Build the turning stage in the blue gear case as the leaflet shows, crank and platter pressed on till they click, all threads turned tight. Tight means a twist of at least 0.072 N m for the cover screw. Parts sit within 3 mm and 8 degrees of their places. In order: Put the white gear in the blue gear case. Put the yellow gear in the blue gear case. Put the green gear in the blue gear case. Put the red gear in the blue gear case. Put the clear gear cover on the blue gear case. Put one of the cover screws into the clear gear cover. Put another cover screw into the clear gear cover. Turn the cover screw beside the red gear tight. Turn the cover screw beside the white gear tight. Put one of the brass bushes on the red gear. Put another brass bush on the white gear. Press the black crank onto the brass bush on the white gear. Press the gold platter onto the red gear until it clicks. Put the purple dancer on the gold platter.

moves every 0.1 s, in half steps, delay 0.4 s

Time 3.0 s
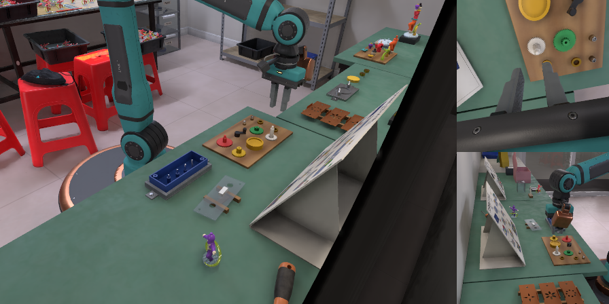C535 R544614474500600500421500562026

R493566505
R496560501
R496546501
R498532500
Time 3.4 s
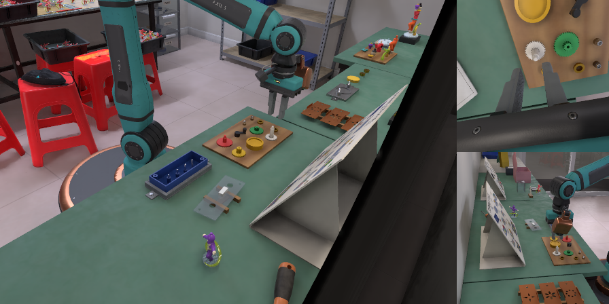C535 R543623475500600500421500562026

R498516502
hold
hold
R498498500500500498474
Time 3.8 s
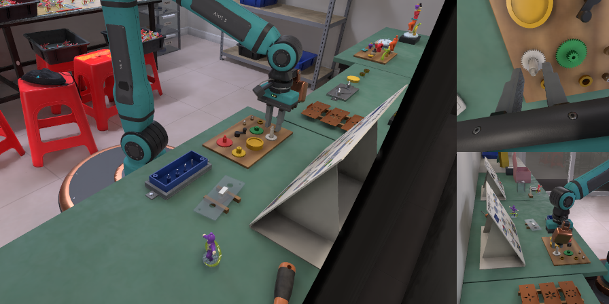C535 R543633475500600500421500561026

hold
hold
hold
hold
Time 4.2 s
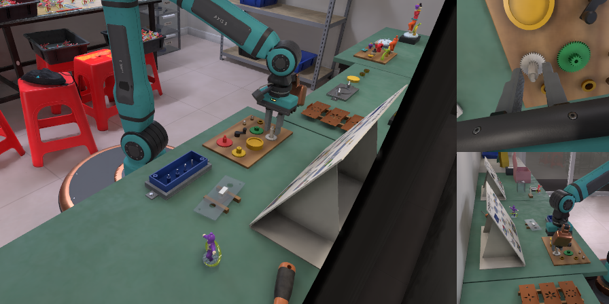C535 R543636476500600500421500561026

hold
R500488502
R498474502
R496448499
R489428494
R466422476
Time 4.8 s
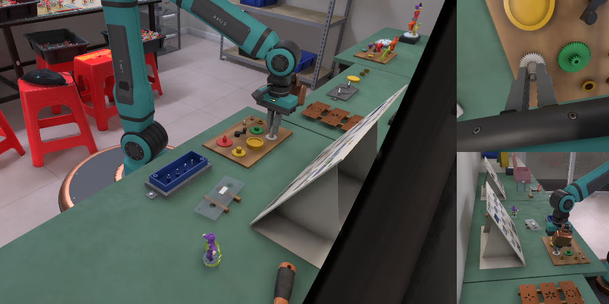C535 R542636475500600500421500561011

R440432457
R415454439
R401476428
R394492422
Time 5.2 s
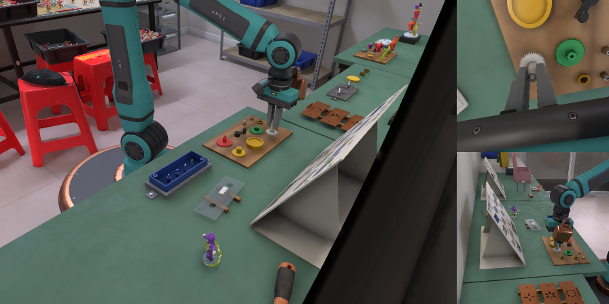C535 R542631475501600500421501561011

R392498422
R392500422
R392500422
R392500422
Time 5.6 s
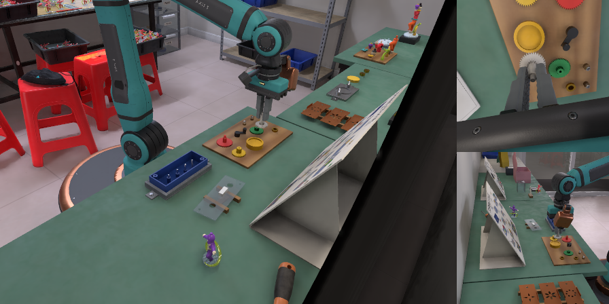C535 R530620466501600500421501561011

R392498422
R392500422
R394502422
R404516431
